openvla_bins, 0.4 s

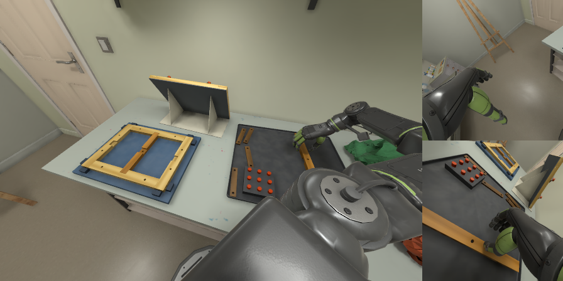R 429 37 649, 1 71 71, -99 -11 12, 37, tips 15 21 124, 21 73 126, 4 73 126, -13 73 121, -27 75 109. L -524 190 -11, 0 70 71, 96 20 -20, 96, tips 15 12 123, 21 -106 124, 4 -106 125, -13 -107 122, -28 -104 102. Base. Head -38 45. Camera 548, 0 -71 -71

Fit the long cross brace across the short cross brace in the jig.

147 132 131 128 128 128 100 128 128 128 128 128 128 128 128 128 128 128 128 128 128 128 128 128 128 128 128 128 255 128 128 128 128 128 128 128 128 128 128 128 128 128 128 128 128 128 128 128 128
